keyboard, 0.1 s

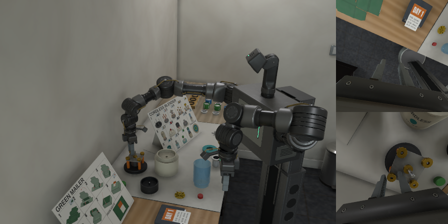R -212 999 1643, 0 100 0, 38 0 -93, 31. L 215 767 1022, 0 100 0, 9 0 100, 35. Base. Camera 1092, 0 42 91, 100 0 0

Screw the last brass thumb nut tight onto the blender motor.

R> w1 q13
